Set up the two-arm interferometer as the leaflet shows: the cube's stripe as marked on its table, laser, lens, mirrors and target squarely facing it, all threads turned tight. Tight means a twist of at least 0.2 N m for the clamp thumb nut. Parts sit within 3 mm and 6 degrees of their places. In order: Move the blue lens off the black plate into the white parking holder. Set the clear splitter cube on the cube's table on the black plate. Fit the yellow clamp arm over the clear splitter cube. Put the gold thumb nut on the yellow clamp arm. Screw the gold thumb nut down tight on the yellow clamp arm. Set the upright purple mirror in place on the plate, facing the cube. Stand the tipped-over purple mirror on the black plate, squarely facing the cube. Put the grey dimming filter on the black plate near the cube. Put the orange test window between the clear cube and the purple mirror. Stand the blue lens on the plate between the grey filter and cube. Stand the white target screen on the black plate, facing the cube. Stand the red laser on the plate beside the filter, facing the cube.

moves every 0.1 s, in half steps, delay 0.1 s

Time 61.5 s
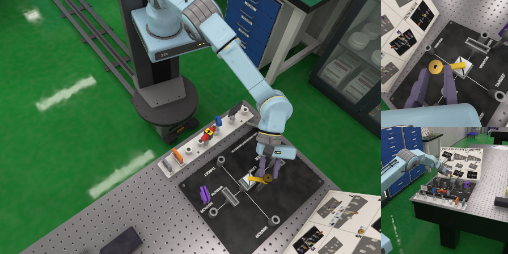C560 R558684317492562422401500510029e510623412

R496502502
R492502497
R491500471
R492500449
R499502459
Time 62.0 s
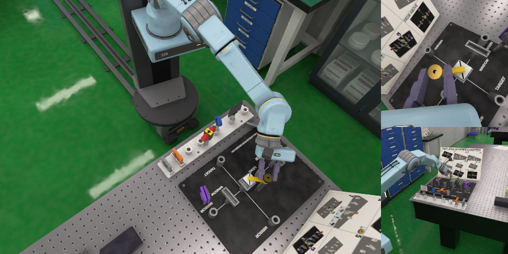C560 R557684313492562422400500510029e509625411

R509502487
R514500527
R510500550
R499498542
R489498514
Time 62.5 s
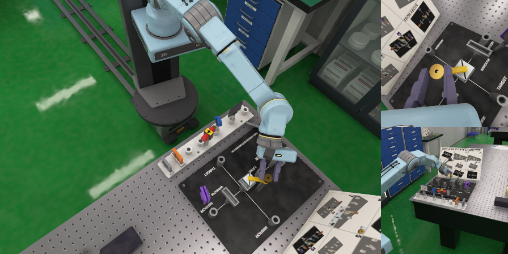C560 R559684316492562422401500510029e510626412

R486500473
R490502449
R499504459
R509502485
R515500524
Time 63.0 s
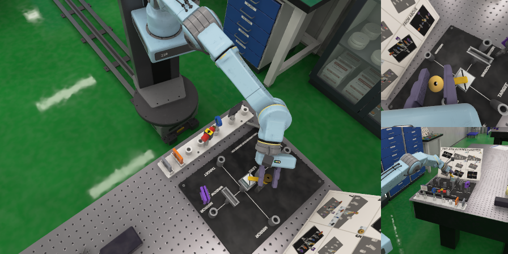C560 R557684310492562422401500510029e510630410

R509498549
R499498542
R489500514500500500500
R486502473
R491502451
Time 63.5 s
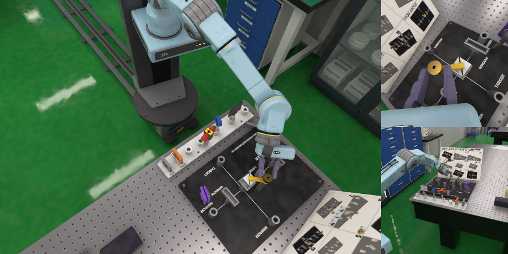C560 R557684316492562422400500510030e510623412

R499502459
R509500487
R513500525
R509500549
R499498542
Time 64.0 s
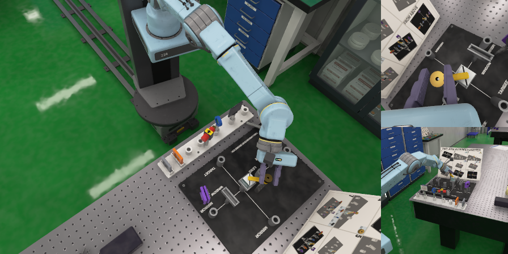C560 R558684313492562422401499510029e511629411

R489500514
R486500473
R492502449
R499502459
R509502487
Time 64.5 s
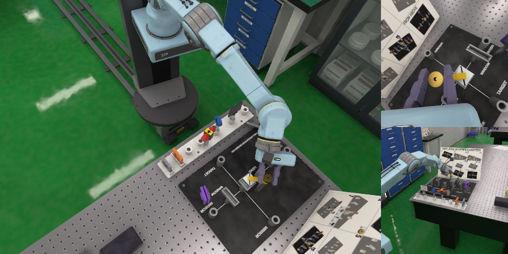C560 R557684310492562422401500510030e510628411

R513500525
R509500549
R499498542
R489500514
R486502473
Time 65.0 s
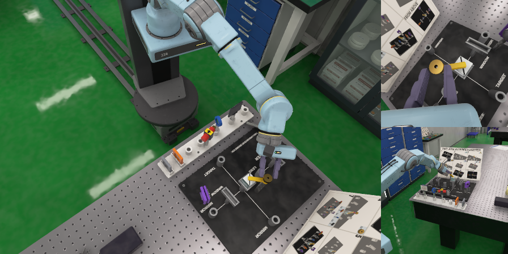C560 R558684317492562422400500510029e511623413

R490502449
R499502459
R509500487
R515498524
R509500549
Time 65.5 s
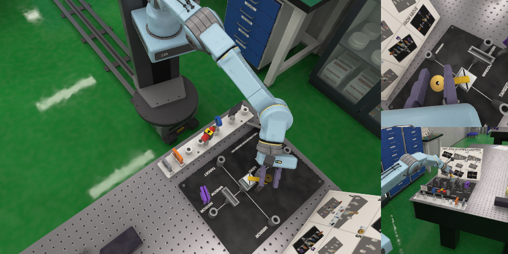C560 R558684310491562422401499510029e512631410

R499500542
R490500516
R486500473
R490500449
R499502459
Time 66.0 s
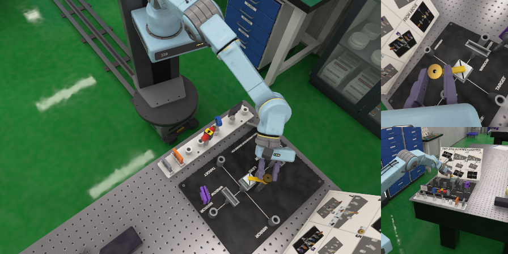C560 R557684313492562422400500510030e510625412

R509502487
R513500525
R509500549
R499498542
R491500513e485482500
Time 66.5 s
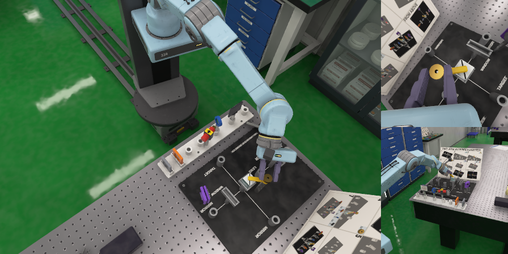C560 R559685316492562422401500510029e511626412

R486500473
R490502449
R499502459
R509502487
R513500525
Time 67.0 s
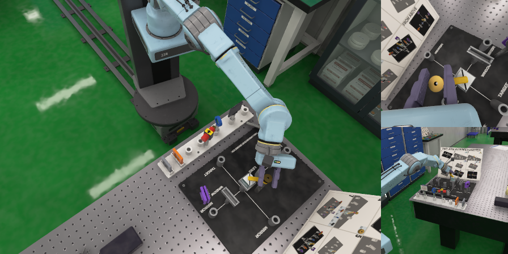C560 R557685309492562422401500510029e511630410

R509500549
R499498542
R491498513
R486500473
R490502449
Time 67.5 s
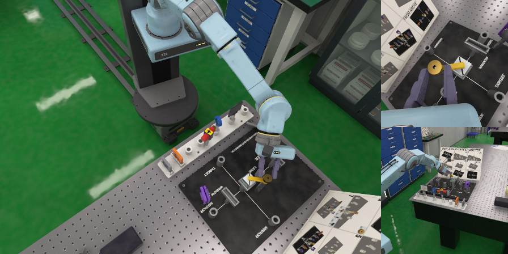C560 R558684316492562422400500510029e510623413

R499502459
R509502487
R513500525
R509500549
R499500542
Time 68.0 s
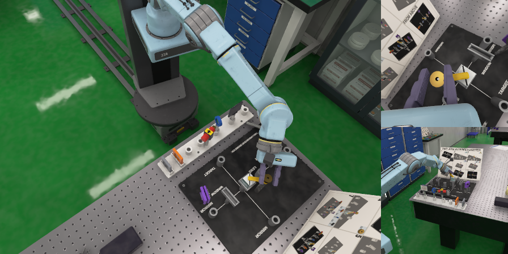C560 R558685313492562422401499510029e511629411

R491500513
R486500473
R490500449
R499502459
R509502487
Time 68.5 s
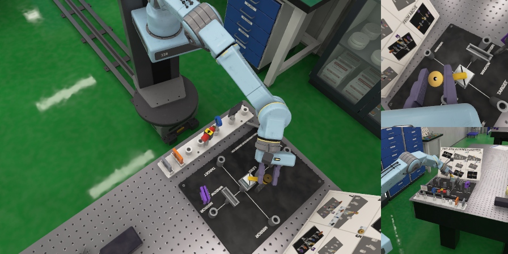C560 R557685310492562422400500510030e510628411

R513500525
R511498548
R507498541
hold
hold
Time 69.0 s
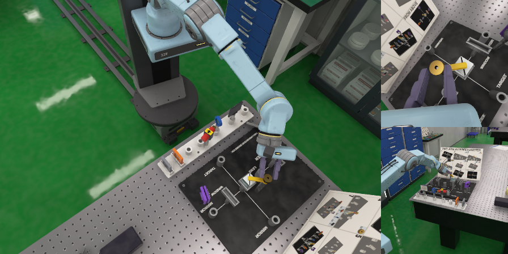C560 R559685316492562422401499510029e511624413

hold
R495500502
R488500499
R486500473
R490502449
R499502459
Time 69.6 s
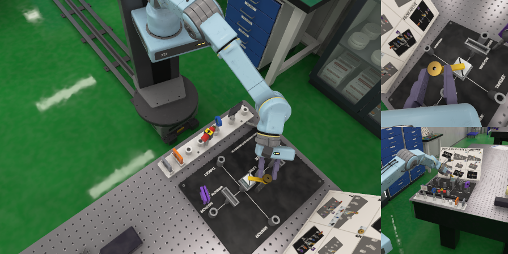C560 R558685315492562422400500510029e510625412

R509500487
R513498525
R509500549
R499500542
R491500513
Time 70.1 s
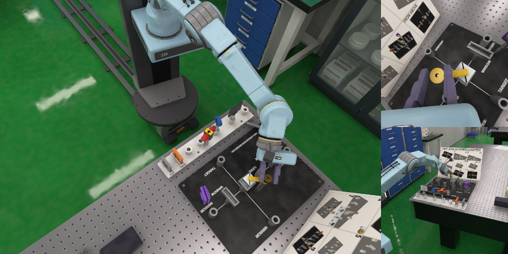C560 R558685314492562422401499510029e511626412

R486500473
R491502451
R499502459
R509502487
R513500525
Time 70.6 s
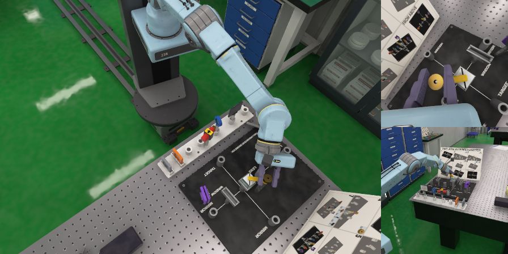C560 R557685310492562422401500510029e511630410

R509500549
R499498542
R489498514
R486500473
R492502449
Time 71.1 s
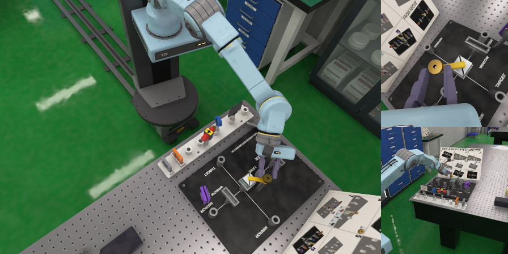C560 R558685317492562422400500510030e511623413

R499502459
R508502488
R514500527
R509500549
R500498539e490458511
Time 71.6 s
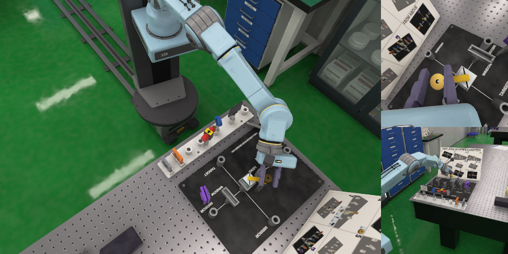C560 R558685312491562422401499510029e512629411

R491500513
R486502473
R491502451
R499502459
R509500485
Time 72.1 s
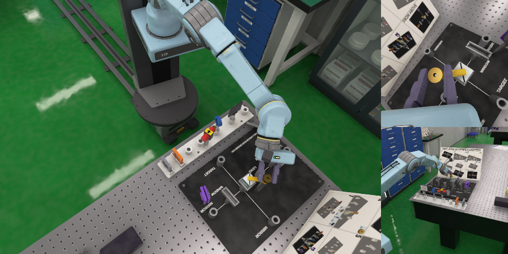C560 R557685312492562422400500510029e511628411

R512498517
R505500535500500500504
R502500530
R499500512503496501500
R497502499513482501500
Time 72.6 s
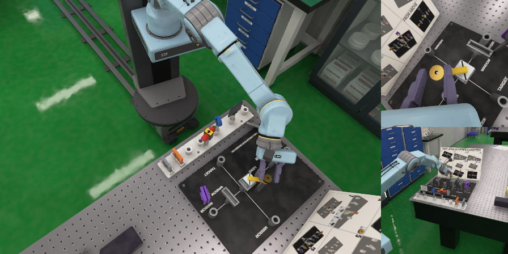C560 R558685314492562422401499510033e511626412

R497502497524468500500
R498502495527460501500
R501502493526456504500
R503500492526454504500
R501500493525452506500
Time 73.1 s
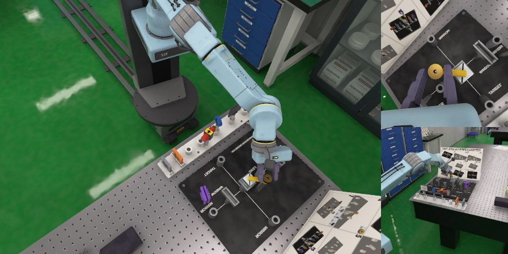C560 R558685314511576435402498481033e500628407

R502500495521456508500
R503500497517462508500
R504502498511474504467
R504502500505486502500
R503502503503502503500
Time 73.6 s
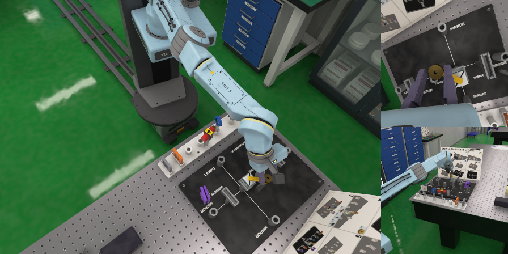C560 R559685313526586457415500447030e502642404

R499500503503518503500
R499500503503530501500
R497500503503538501500
R497500503500538500500
R498500505500536500500
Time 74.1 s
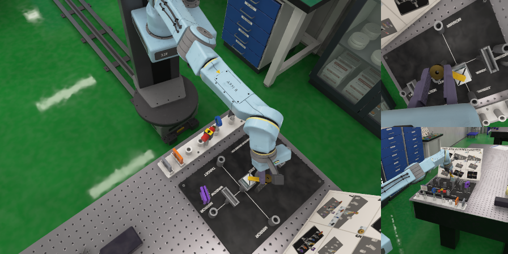C560 R559686313518588456407500462025e507643405

R499500503500526500500
hold
R500500500
hold
hold
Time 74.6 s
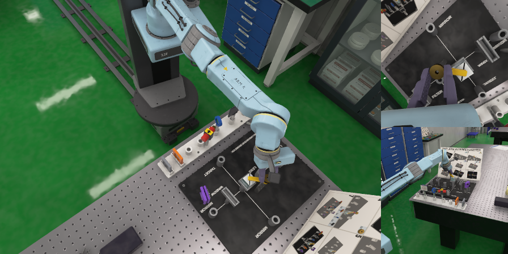C560 R559686314510588453402499479025e509642407

R501500502497520499500
R499500503493540499500
R498500505487554501500
R499500507481560502500
R501498506477554504500
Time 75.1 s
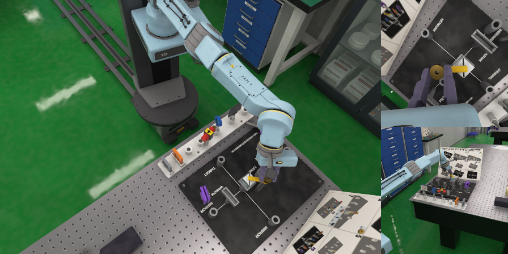C560 R558686314497585448400499504025e513641408

R500498504476544504500
R502498504484526503500
hold
hold
R499500503500500500510
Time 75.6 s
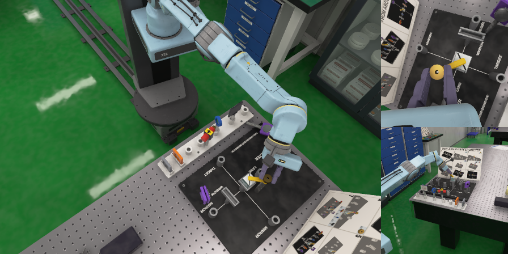C560 R558685315477576439406500534025e520643412

R496500502504496498508
R496500500514482496500
R496500495522466495500
R497500493524448496500
R500502491522436499500
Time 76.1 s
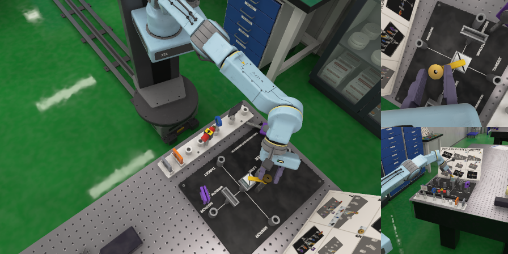C560 R558685315487582444402499521033e516641410

R502502490513430501500
R503502492506430499500
R503500492501430497500
R505500491497432497500
R506500493492442497500
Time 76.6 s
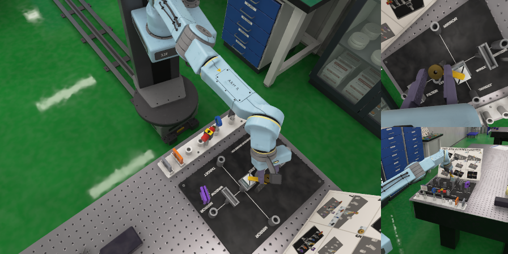C560 R558685313520587455409500459033e504642405

R504498494491454495467
R504500498497474497500
R505502502502494499500
R502500504503516503500
R497502503507534506500
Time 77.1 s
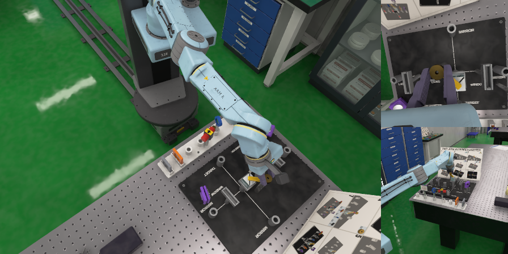C560 R560685312536585462427500431025e501645403

R496502506507550506500
R496502506506560504500
R496500506503556501500
R497500503500546500500
R499500503500528500500
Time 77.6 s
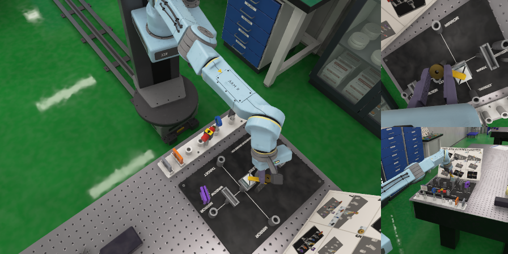C560 R559686314515588455406499467025e507642406

R500500500500512500500
R500500500
hold
hold
R500500500500502500511
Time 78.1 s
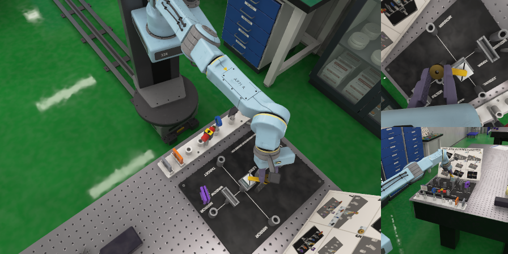C560 R559686314510588453402499479025e509642406

hold
hold
hold
hold
R498498501
R496496500
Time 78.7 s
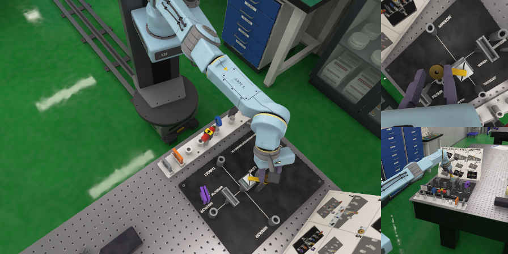C560 R558686314509588453402499480036e510642407

R495488502
R495482504
R497468508
R493460508
R471470504495498498500
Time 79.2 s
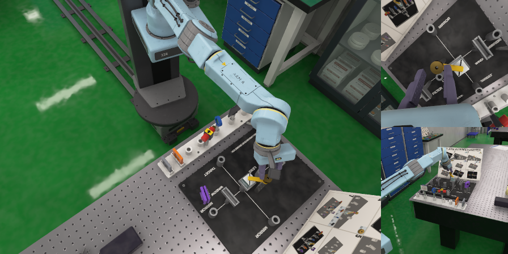C560 R557680315509588453402499479036e507638406

R448486497492496497500
R434494495490496498496
R423496495488494497500
R399496495485492496500
R382510492482492495500
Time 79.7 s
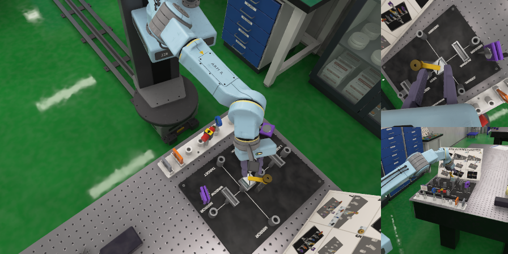C560 R541677314513583445403499475032e487624405

R383532494480492494500
R396554494482492495500
R412568496487492495500e430510501
R437568496491494495500e452520495
R459554497495496498500e472518497
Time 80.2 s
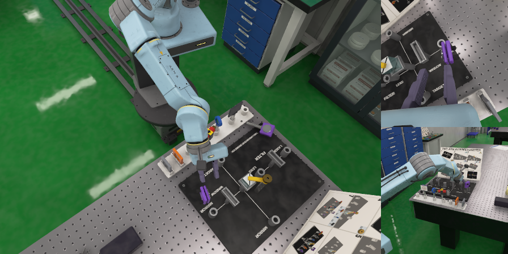C560 R514689313522573435405500468032e461618407

R480532500496498500500e488512497
R491512500e496504500
hold
hold
hold
hold
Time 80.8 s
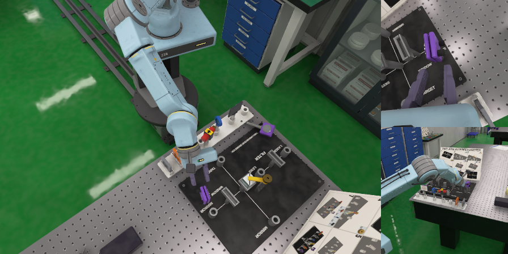C560 R510694313523571433406499467032e457620407

R505510491
R509520481
R512526477
R512522479
R511516486
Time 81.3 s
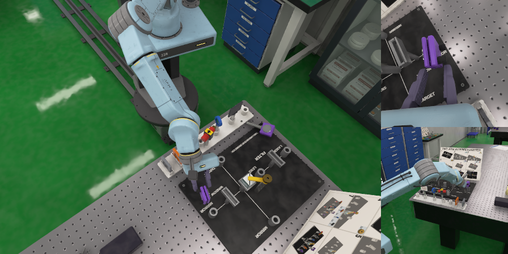C560 R511698309523571433406500467032e459625405

R506510493
R501504497
hold
hold
R500500500500500500468
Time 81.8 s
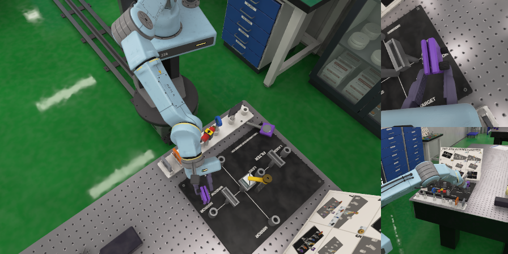C560 R513700307523571433406499467032e461628403

hold
hold
hold
hold
hold
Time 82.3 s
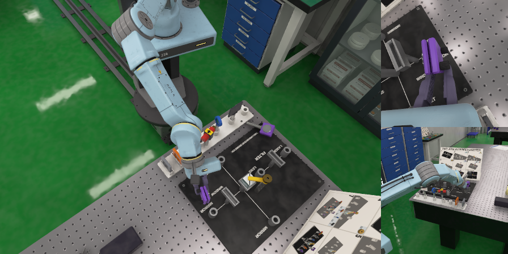C560 R513700307523571433406499467017e461628403

R500498500
R505490498500496500500
R513478494500490500500
R525466487500480500500e479532492
R537456479500470500500
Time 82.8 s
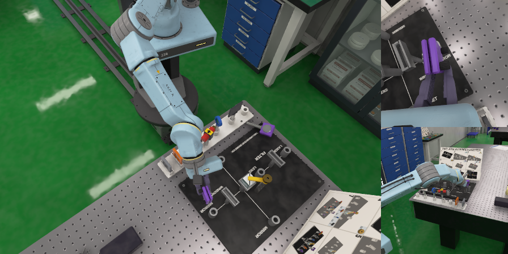C560 R515697307526571435407499462017e460629403

R542452477499466498500
R541452479499466498500
R532464483500472500500
R521478488500482500500
R511488495
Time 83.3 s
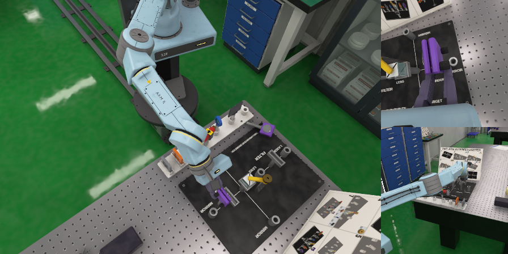C560 R524686301544571445421500438017e460642400

hold
hold
hold
R487504491
R476510480
R472516477
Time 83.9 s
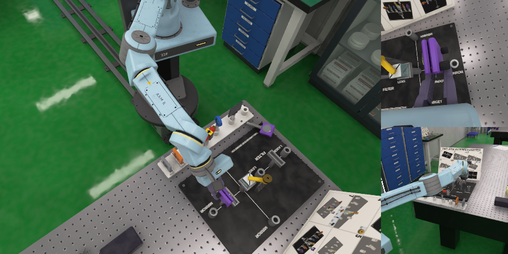C560 R524685300544571445422500437017e462644399

R477520482
R486518489
R496518495
R500520500
R500526500
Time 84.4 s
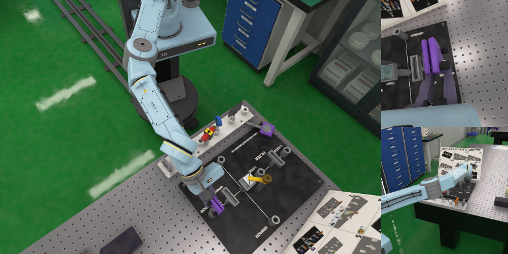C560 R519690296544571445422500437017e463650398

R500534500
R500534500
R500526500
R500516500
hold
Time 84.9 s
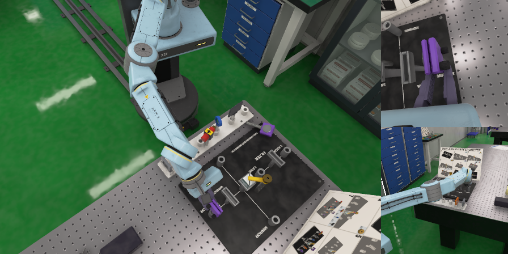C560 R519698296544571445422500437017e463654398

hold
hold
R500502500501500502515
hold
hold
hold
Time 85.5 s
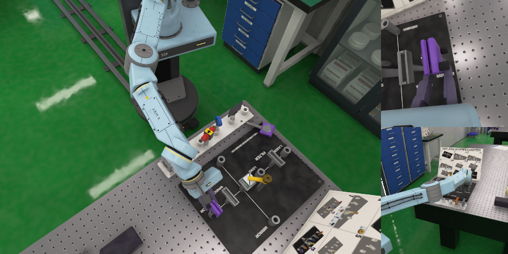C560 R519699296544571445422500437026e463655398

hold
hold
R498498501
R496496500
R492492501
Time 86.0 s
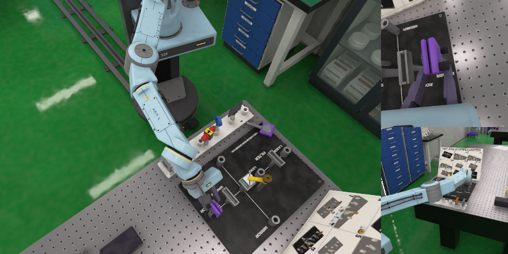C560 R519699296544571446422500437032e463654398

R489488505
R484480514
R479472521
R496472535503496503500
R532486551513488505500
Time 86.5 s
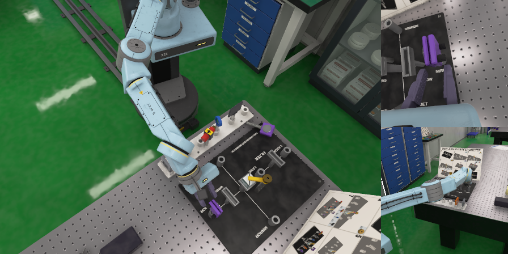C560 R516695299544571445422500437032e456650399

R565496567522482510500
R578500576524480513500
R582504584526478514526
R584510585526478514500
R584516583527478516500
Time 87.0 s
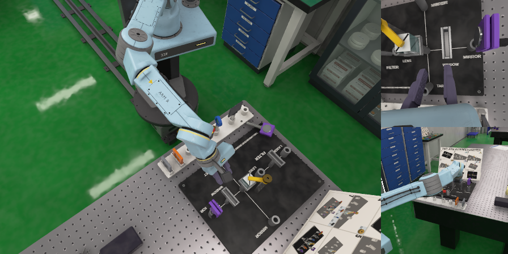C560 R531693317544583466433505426034e461642400

R582518584527480516500
R582518584525480517500
R582518584525480517500
R582518584523480518500
R580518585524482520500e587516509
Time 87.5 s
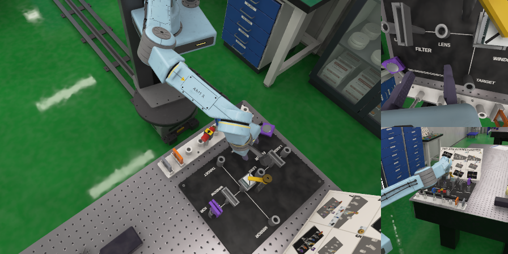C560 R553697340534594495446515417058e479640400

R576516580523484518500e585534508
R566514569521486517500e580538512
R552514556516488515500e569534513
R539510542511492510500e551524512
R521504521507496506500e528516509
